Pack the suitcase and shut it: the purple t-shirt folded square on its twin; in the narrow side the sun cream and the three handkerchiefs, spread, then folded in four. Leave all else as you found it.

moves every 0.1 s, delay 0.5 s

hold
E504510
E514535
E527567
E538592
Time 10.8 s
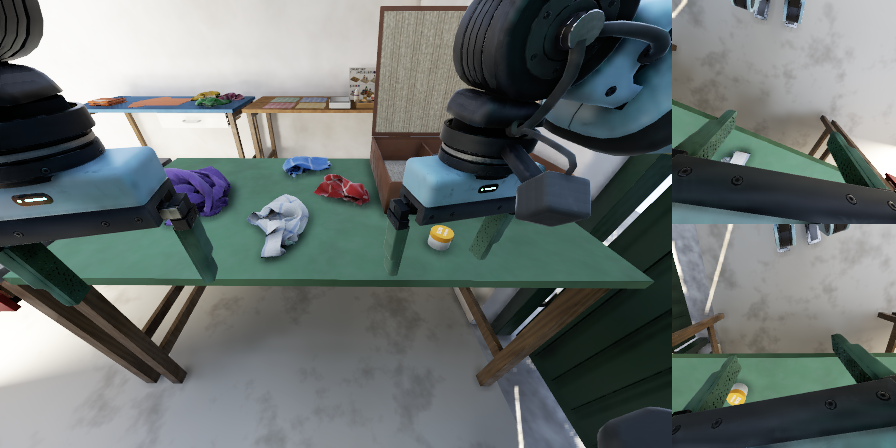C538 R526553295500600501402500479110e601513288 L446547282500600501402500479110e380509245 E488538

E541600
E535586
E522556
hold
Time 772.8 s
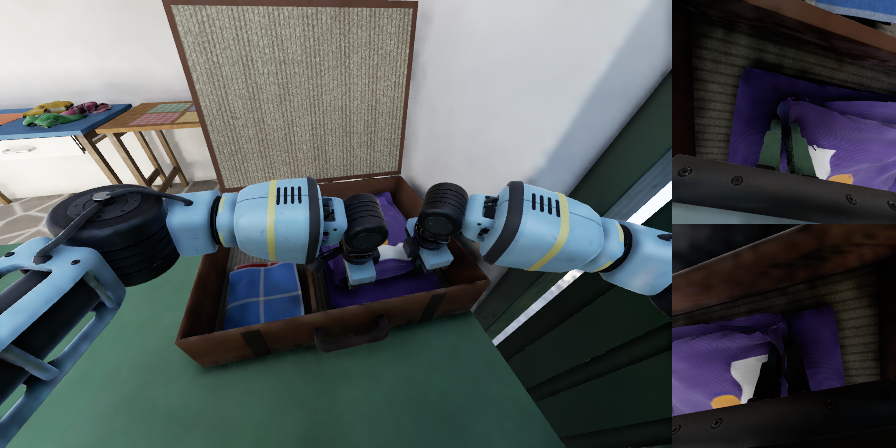C541 R545612335509597523521521405008e605554281 L502612326496598520481479596009e431547295 E500541

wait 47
R501506501498501500500 L498504502
R501503500495501499500 L499501502496500500500
R502499500491501498500 L499497501491500499500
R501496500488501498500e489491508 L499494500488500498500
R501493498488500498500e487492509 L499492499489500498500
R501494498493500498500e492495505 L500494499493500499500
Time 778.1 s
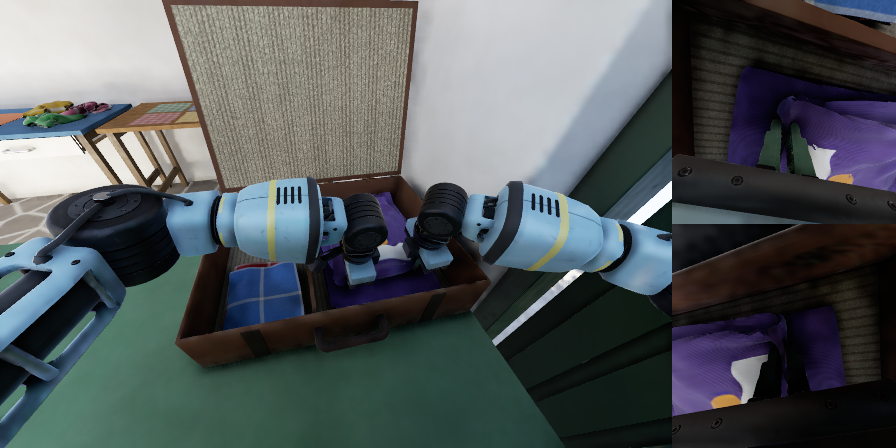C541 R545611335509597524521521405008e605554281 L502612327496598520481479596009e431547295 E500541

R500498499 L500498499497500500495
hold
hold
hold
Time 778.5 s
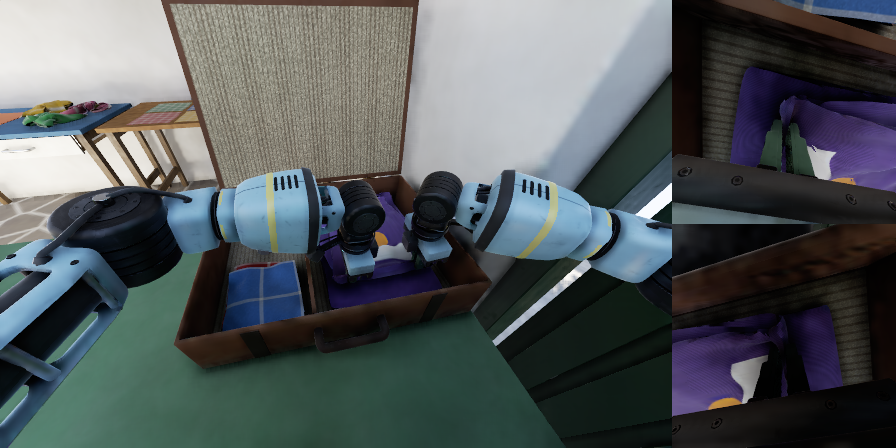C541 R545610335511599513520510403008e601552282 L502610326498600510481490598007e432547295 E500541

hold
L500500500
hold
R501501501 L499500501
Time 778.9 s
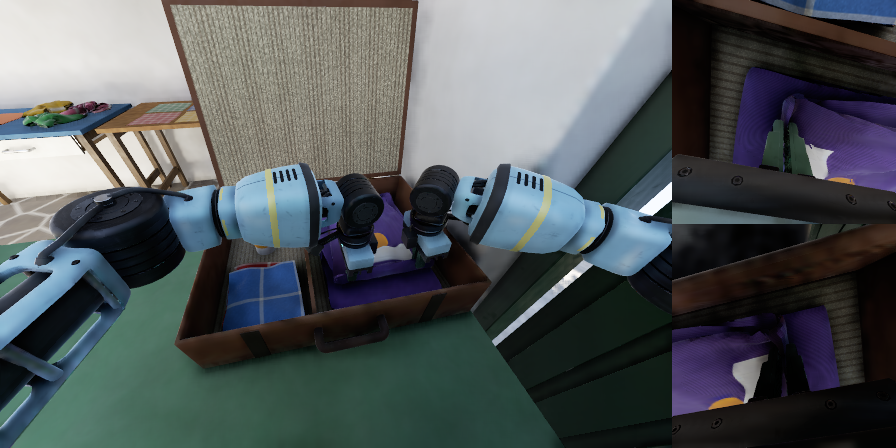C541 R545609334513599507521504402007e599551284 L502609326499600503481497598004e432548295 E500541

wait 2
R500501500
hold
R500501500499500500500
R500498497497500499500 L500498497498500499500
R500495494495500499500 L500495494495500499500
R500493491494500499500 L499493491494500499500
R500493489494500499500 L500493489494500499500
R500494489494501498500 L500494488494500499500
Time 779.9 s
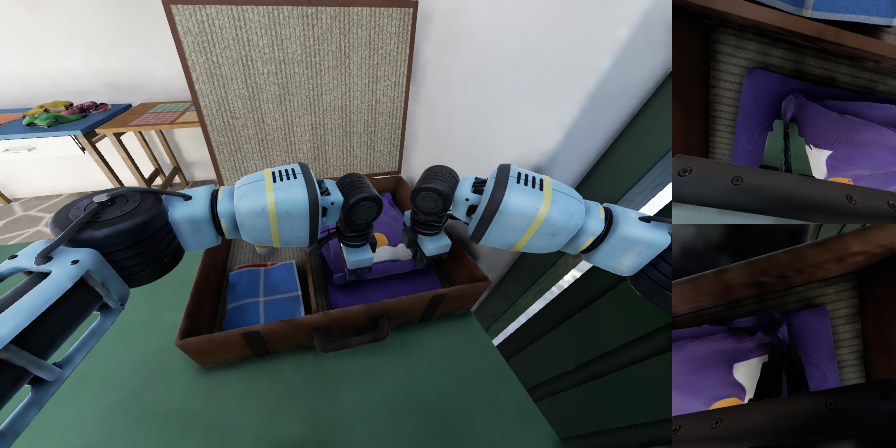C541 R545609335513599507520504402007e599551284 L502608326499600503481497598004e432548295 E500541

R500495488494501498500 L500496488494500499500
R501498488494500499500 L500499488494500499500
R501501488494500499500 L500501488493500499500
R501504487493500498500 L500503488493500499500
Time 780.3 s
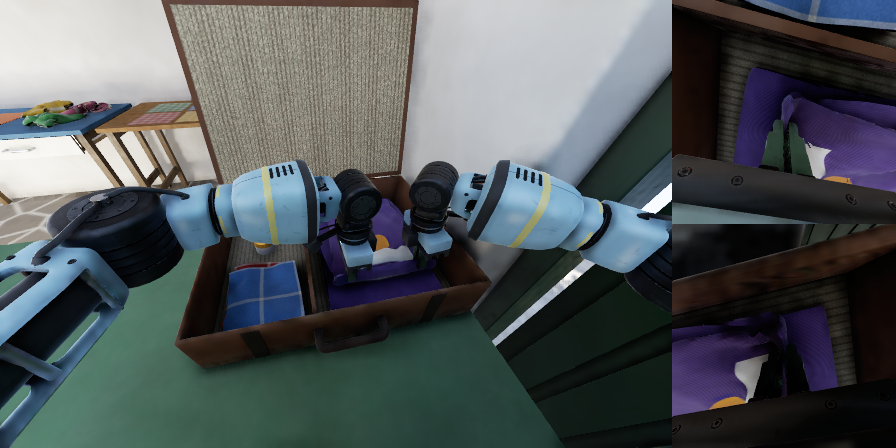C541 R545607332514599500520497402007e599550284 L502607324500600498481502598004e431548295 E500541

R501505488493500498500 L500504488494500499500
R501505490494501499500 L500505490494500499500
R501504491494501499500 L501504492494500499500
L501502495496500499500
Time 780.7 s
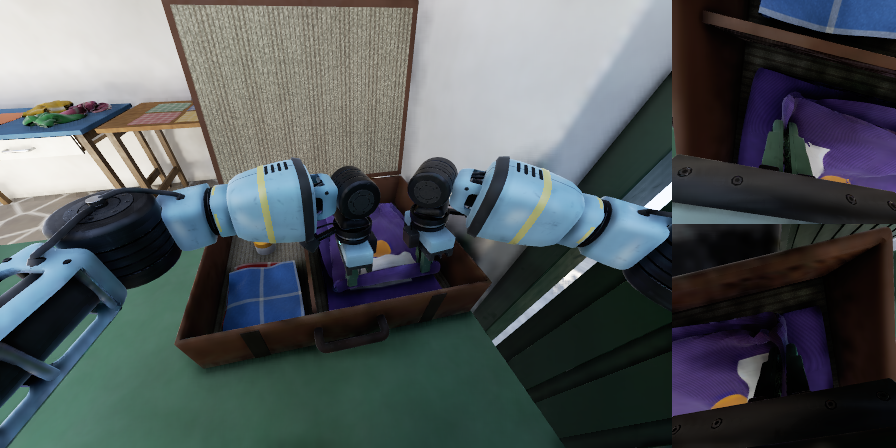C541 R546605327516598492519489403007e598550285 L502605319502599489481511597004e430548295 E500541

R500501498
hold
hold
hold
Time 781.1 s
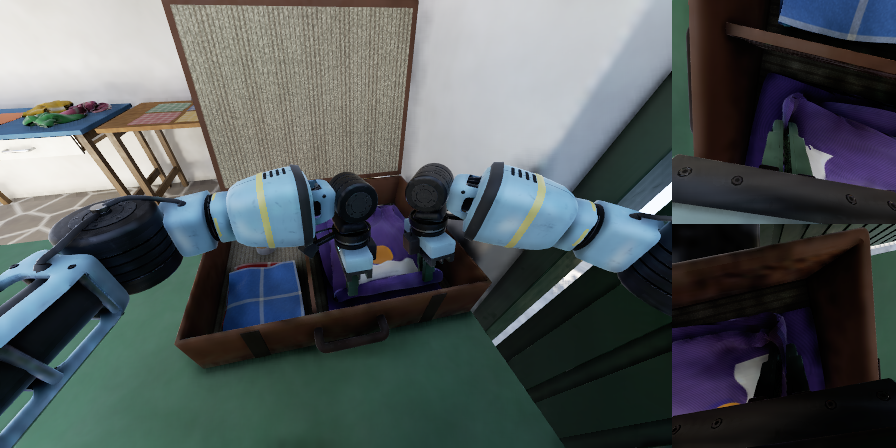C541 R546607322518597482518479404007e597551285 L502607314504598480481521596004e430551295 E500541

hold
hold
hold
hold
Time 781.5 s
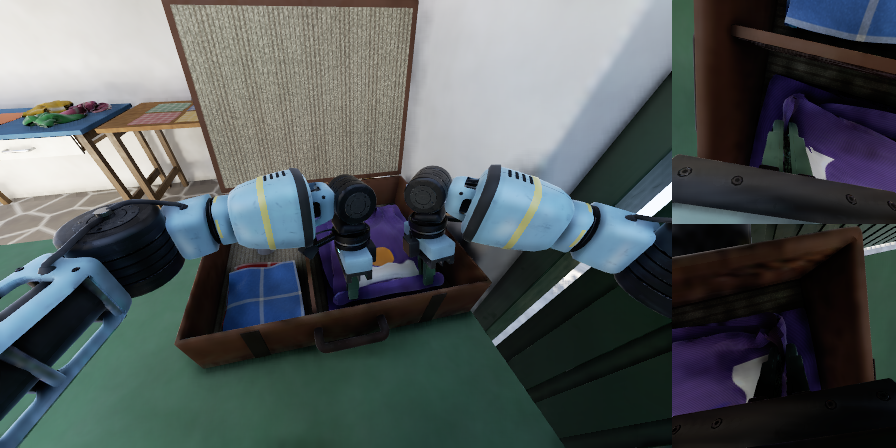C541 R546608321518596479518476405007e597552285 L502607313505597477481524595004e429552295 E500541

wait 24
R500494500501500500500 L499494500501500501500e500491501
R500487500503500500500 L499486500503500501500
R500481499504500501500 L499481500505500501500
R500480499504499501500e505486498 L499481499505500501500
R499481500504499501500e506481497 L499481499504500501500
R499482500505500501500e505480497 L499483500504500501500
R500486499504500500500e506486496 L500487500504500501500
R500491499504500500500 L500491499504500501500
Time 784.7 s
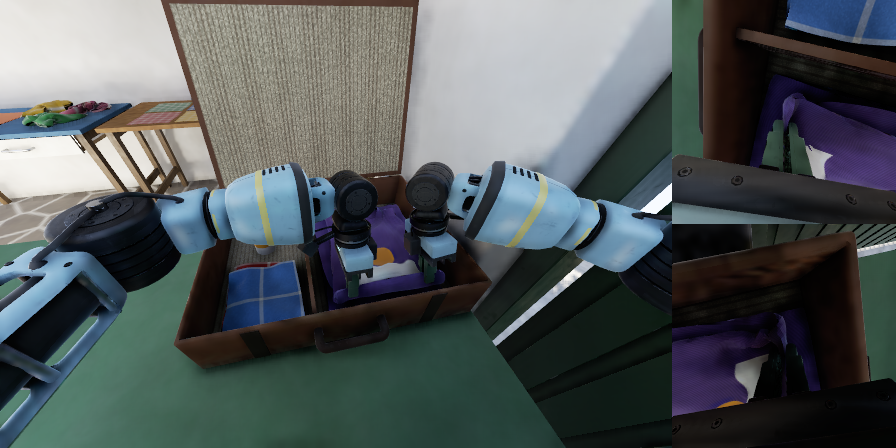C541 R546605321518597482518478404007e598550285 L502604312504598479481522596004e429549295 E500541

R500499499504500501500 L500498498504500501500
R500504499504500501500 L500504498504500501500
R501510497504500501500 L500510497504500501500
R501514496504499501500 L501514496504500500500
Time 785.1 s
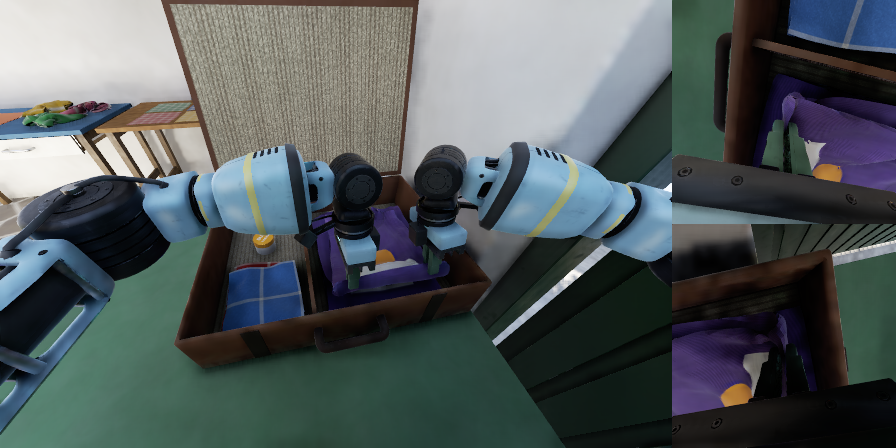C541 R545597321516598489519486403007e600543283 L502596312503599486481515597004e428544295 E500541

R501517495504499501500 L501517495504500500500
R501519495504500501500 L500518495504500501500
R501519495504500501500 L501518495504500501500
R501518495504500501500 L501518495504500501500
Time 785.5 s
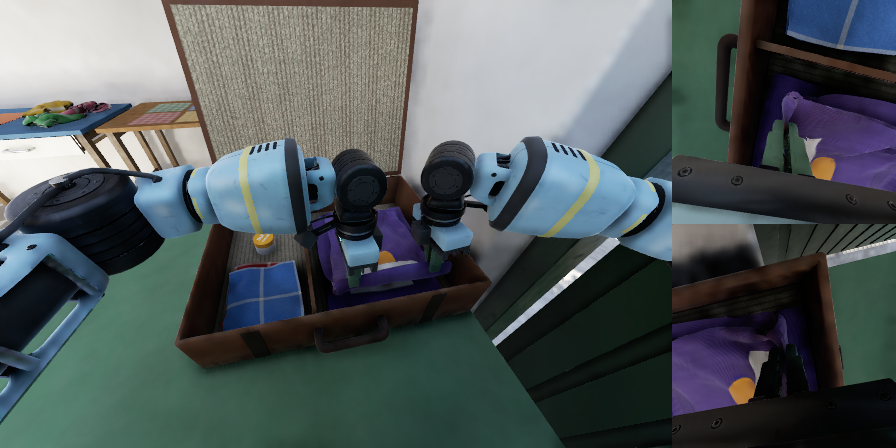C541 R545595320515599495519492402007e602542282 L502595312501600492481508598004e428542295 E500541

R501516496504500500500 L501517496504500501500
R501514497504500500500 L501514497504500501500
R501508498 L500508498
L500502499501500500500
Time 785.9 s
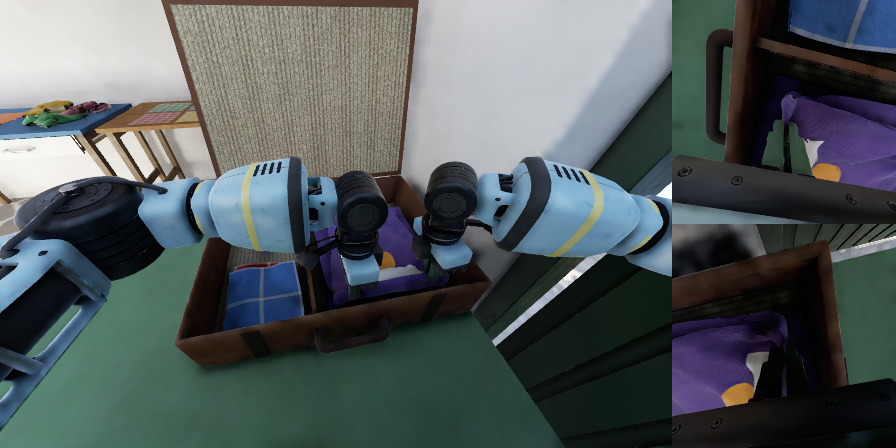C541 R546602318514599501520498402007e606546280 L502602310500600498480502598004e427545295 E500541

hold
hold
L500501501500500500510
L500501501500500500504
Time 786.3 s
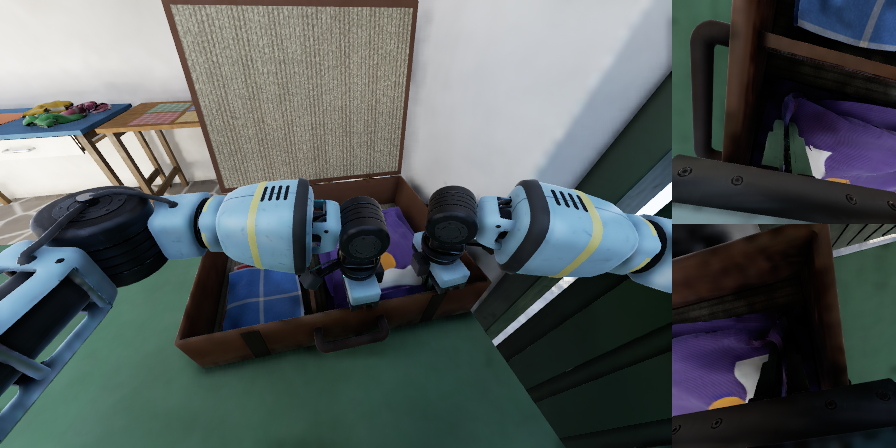C541 R546609316513599507520504402007e608549278 L502609308499600504480496598004e428547295 E500541

R501502501500500500505 L500501500500500500508
L500500500
R500501500500500500497
R500500500
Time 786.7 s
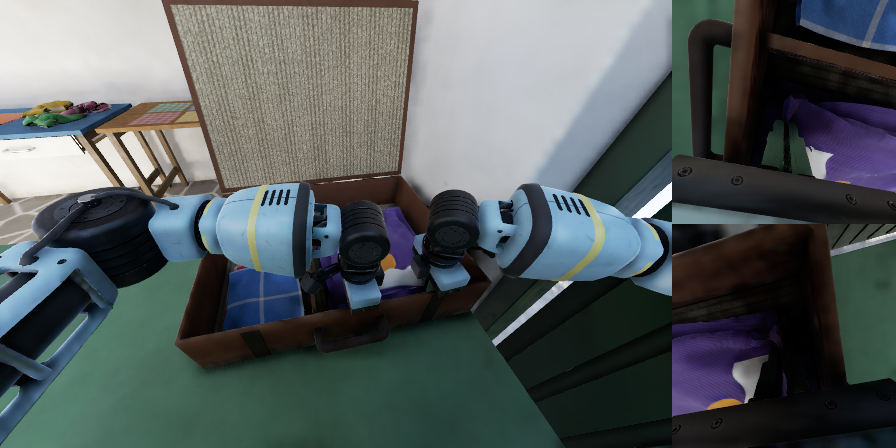C541 R546610316513599508520505402007e608550278 L502609308499600505481495598004e428548295 E500541

hold
hold
R500500500500500500508 L500500500500500500506
hold
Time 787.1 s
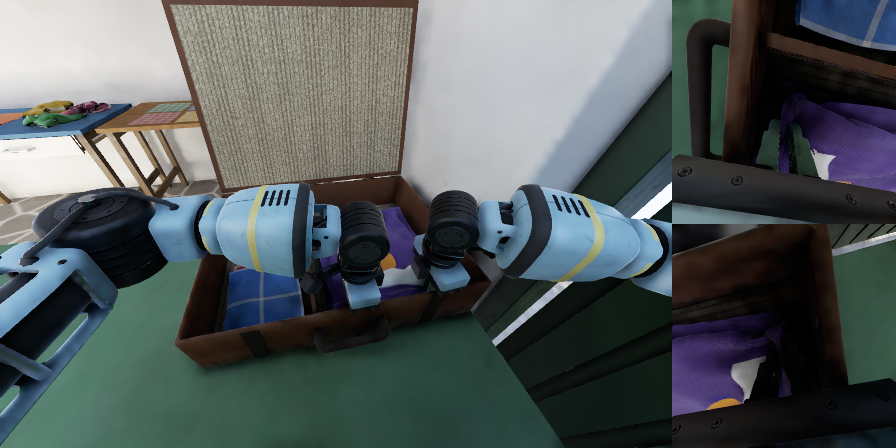C541 R546610316513599508520505402012e608550278 L502610308499600505481495598012e428548295 E500541

hold
hold
hold
hold
R500501500500500500506 L500500500500500500506
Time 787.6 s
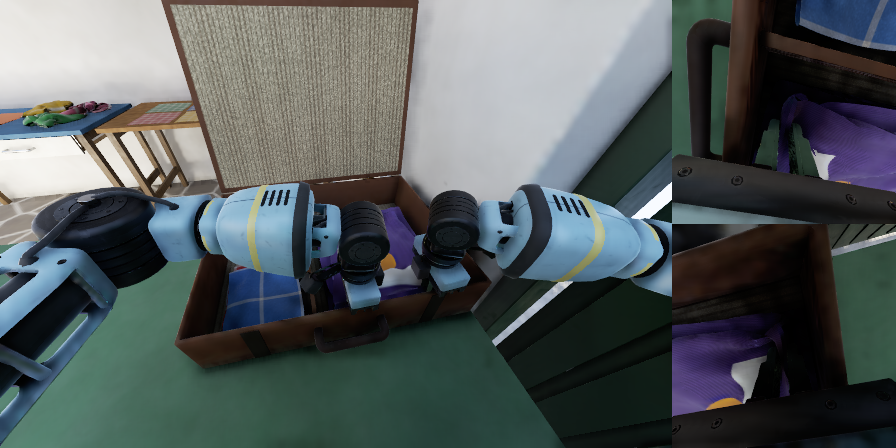C541 R546610316513599508520505402010e608550278 L502610308499600505481495598018e428548295 E500541

hold
hold
hold
hold
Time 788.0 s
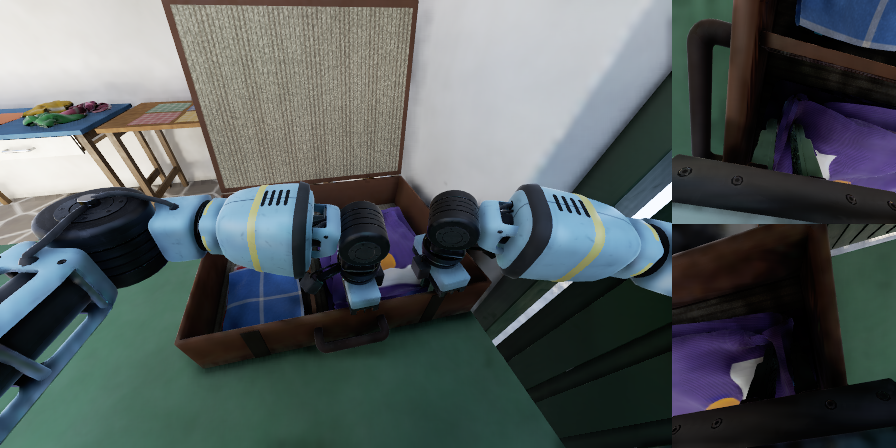C541 R546610316513599508520505402018e608550278 L502610308499600505481495598018e428548295 E500541

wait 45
R500499500 L500499500
R501497500 L500497499
R501493499e501492500 L500494498
R501489497e502491499 L500490498e499491500
R500486497 L500486498
R500484497 L501483498
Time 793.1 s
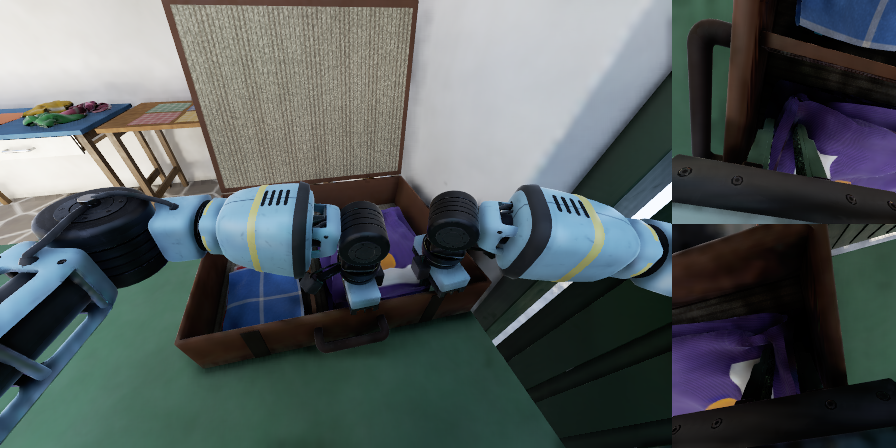C541 R546610316513599508520505402024e608550278 L502610308499600505481495598024e428548295 E500541

R500481499501499500500 L500481499501500500500
R500476502504499501500 L499476502504500501500
R499470504505500501500 L497471504505500501500
R499463507506500501500 L497464506506500501500
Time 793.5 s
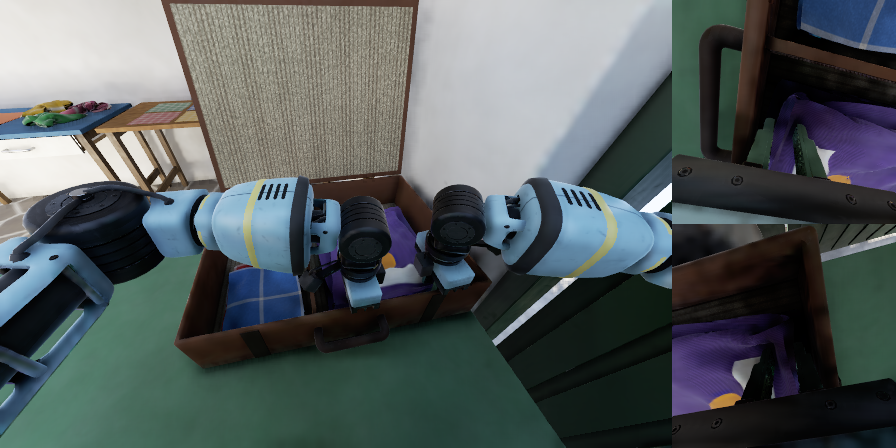C541 R547606315513599508520505402024e609547278 L502606307499600505480494598024e427546295 E500541

R498459509506500501500 L495460508506500502500e499473497
R498459510506499501500e499479499 L495460509506500502500e498472496
R498462510506499501500e499480499 L495463509506500501500e497474495
R499468509506500501500 L496469508506500501500e499481496
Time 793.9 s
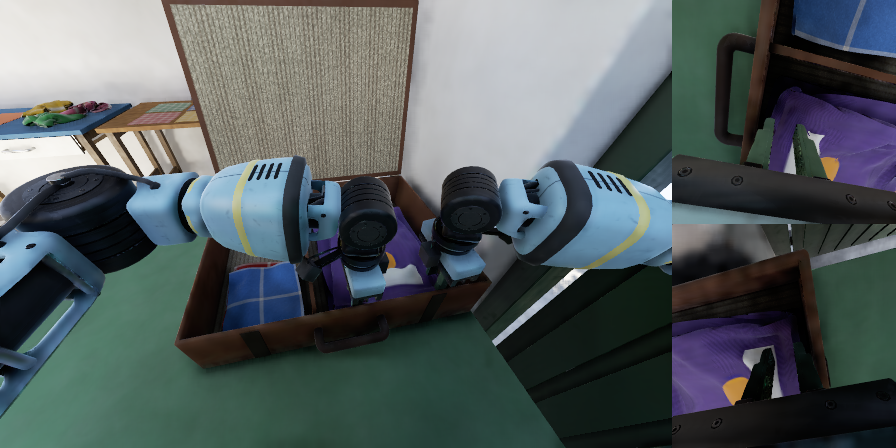C541 R547599315512599511521508403024e610544277 L502598307499600508481492598024e427541295 E500541

R499478506505500501500 L497477506505500501500e500487497
R499489503 L499490503
hold
L500500500
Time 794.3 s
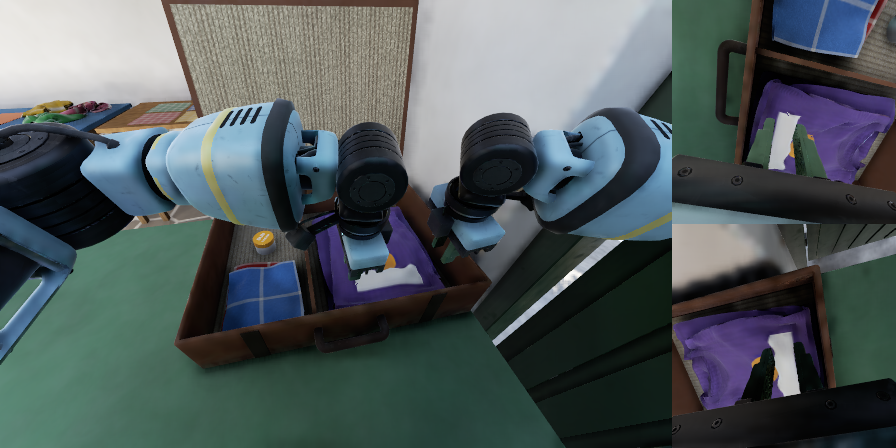C541 R546581319510598520521517404024e610536276 L500581310496599517481483597024e426530293 E500541

hold
B500501500
B499505497
B499511492
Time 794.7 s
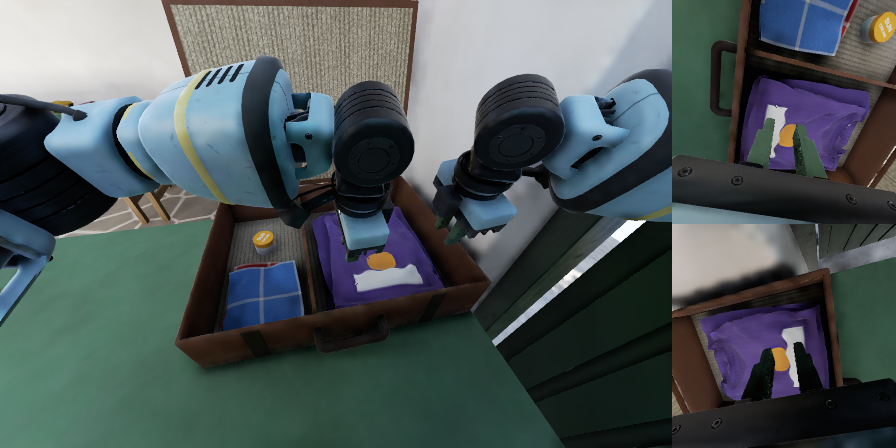C541 R545571321509596526521524405024e610532276 L499572313496597523481476595024e426524292 E500541

B498517487
B498522484
B497526481
B497530477
B497533475
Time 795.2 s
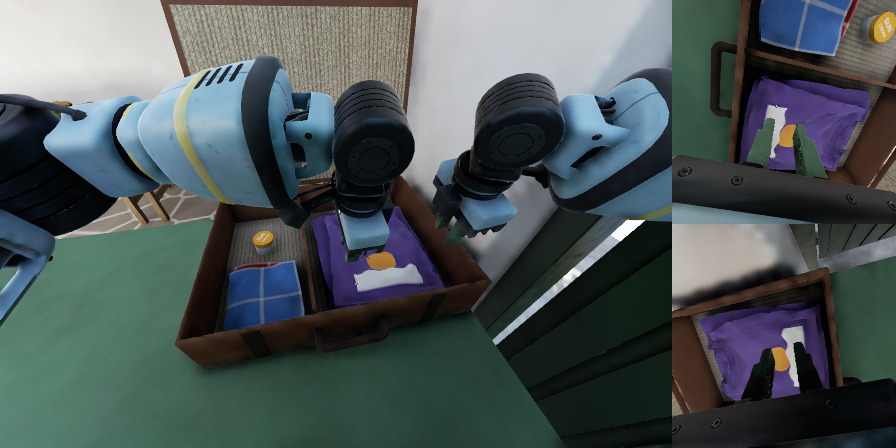C541 R545572321509596526521524405024e609531276 L499572312495597523481476595024e426524292 E500541

B497535474
B497535474
B497535474
B497533475
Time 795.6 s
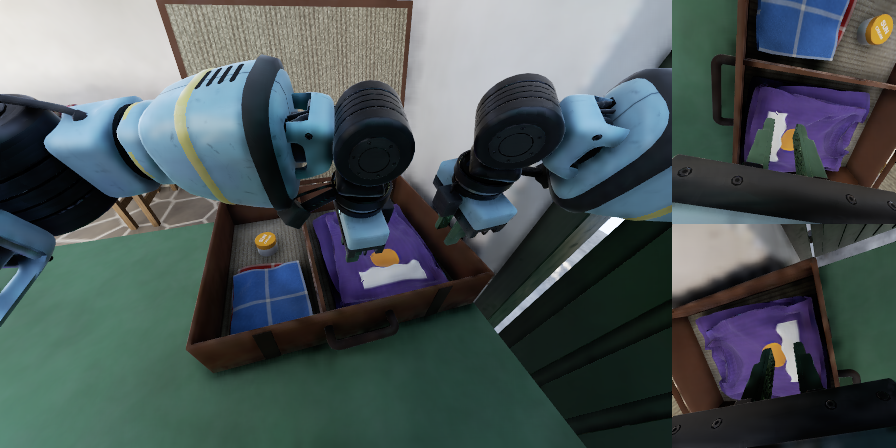C541 R545572321509596526521524405024e610531277 L499572312495597523481476595024e426524292 E500541

B497530477
B497527480
B498523483
B498518486
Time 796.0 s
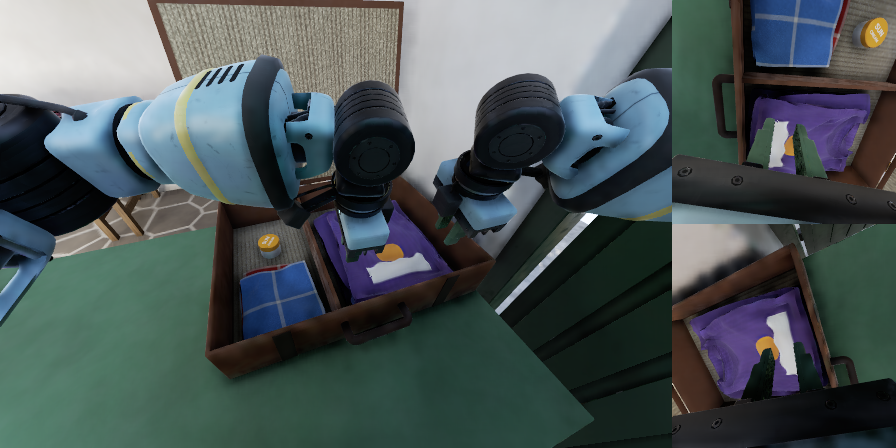C541 R545572321509596526521524405024e611532277 L499572312496597523481476595024e427524292 E500541

B499513490
B499507495
hold
hold
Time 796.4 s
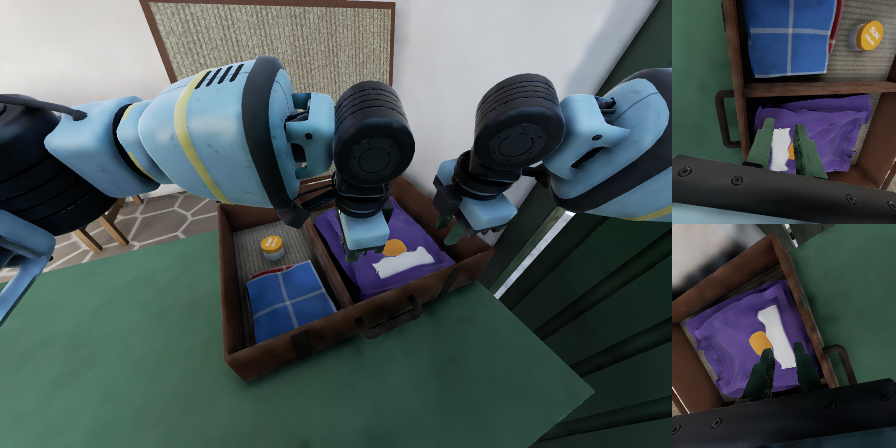C541 R545572321509596526521524405024e611532277 L499572312496597523481476595024e427524292 E500541

hold
hold
hold
hold
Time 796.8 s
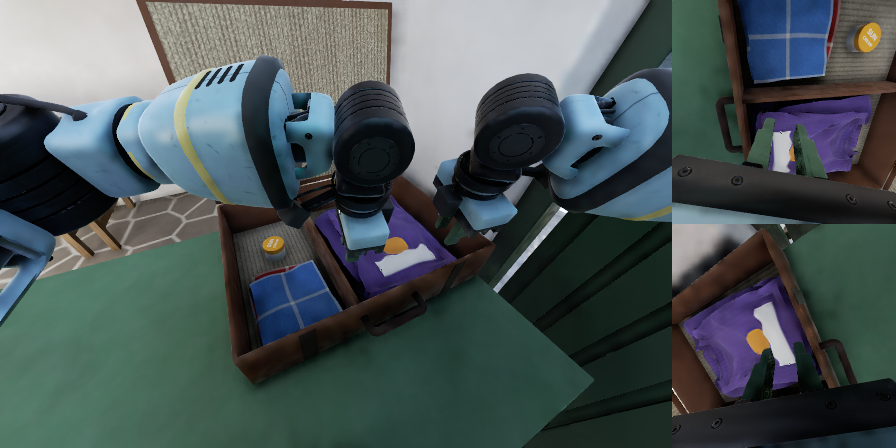C541 R545571321509596526521524405024e610531276 L499572312496597523481476595024e426524292 E500541

hold
R501500496 L490495502502498495503
R502500492499501501503 L480490505504495490506
R502500489498502501500 L472487507505494487500
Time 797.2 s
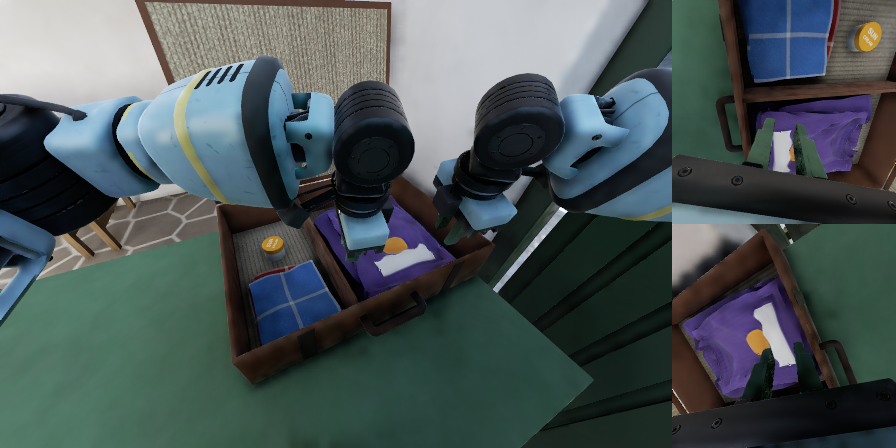C541 R545572321509596526521524405024e610531276 L499572312496597523481476595024e426524292 E500541

R504501487498502501500 L469486508505494487503
R504501486499502501500 L466484511505494488500
R504501485499502501504 L463482513505494488503e451503481
R504501484499502501500 L460481514505494488500
R504501483498501501500 L458479515505494488503
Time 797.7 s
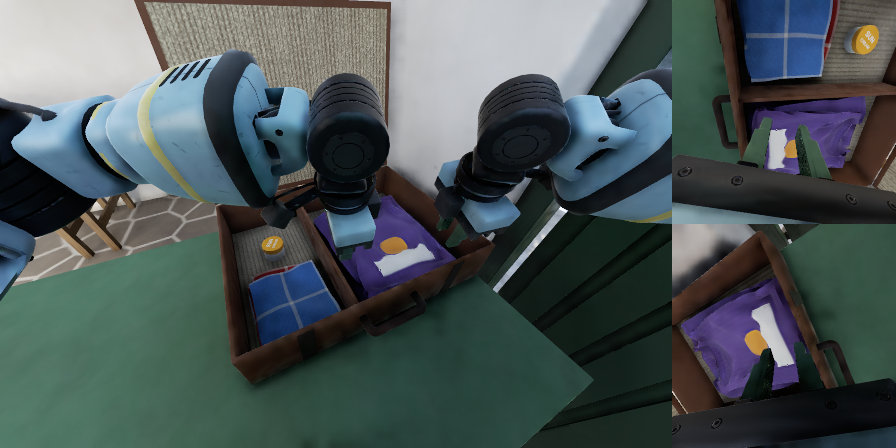C541 R545572320509596526521524405025e610532275 L496570313500597525478475594030e418524291 E500541

R505502483498501501500 L457479517505495488500
R505503483499502501503 L457478518505495488500
R504502482499502501500 L456478520504494488500e464508470
R504502482498502501500 L456478521504494488505e469508471
